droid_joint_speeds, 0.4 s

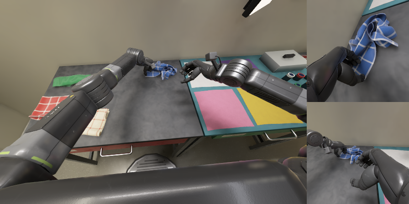R joints 48 68 -54 124 50 -45 83, 466 -186 1012, 15 63 -76, 98 -17 5, 46, tips 15 16 124, 21 78 125, 4 78 125, -13 78 122, -28 80 110. L joints 71 -6 -70 23 65 -42 -13, 679 -25 857, 7 6 -100, -79 62 -2, 34, tips 15 -23 125, 21 -71 126, 4 -72 125, -12 -72 122, -28 -74 109. Torso joints 333. Base. Head -5 56. Camera 71 -9 1411, 54 -5 -84, -9 -100 0

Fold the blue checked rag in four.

[0.01, -0.01, 0.00, -0.01, 0.01, -0.01, -0.01, 0.52, 0.000, 0.000, 0.000, 0.000, 0.000, 0.000, 0.000, 0.000, 0.000, 0.000, 0.000, 0.000, 0.000, 0.000, 0.000, 0.01, -0.03, -0.06, -0.09, 0.11, 0.04, -0.06, 0.65, 0.000, 0.000, 0.000, 0.000, 0.000, 0.000, 0.000, 0.000, 0.000, 0.000, 0.000, 0.000, 0.000, 0.000, 0.000, -0.001, 0.000, 0.000, 0.000, 0.00, 0.00]
